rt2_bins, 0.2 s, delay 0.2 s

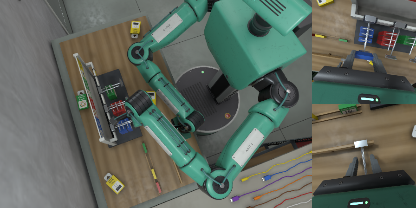R 459 179 924, 38 -4 -92, -10 -100 0, 34. L 600 65 1121, 18 -1 -98, -9 -100 0, 48. Base. Camera 595 251 2051, -11 -21 -97, -90 44 1

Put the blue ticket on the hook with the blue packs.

0 128 128 127 128 128 128 177 129 128 123 128 128 128 156 128 128 128
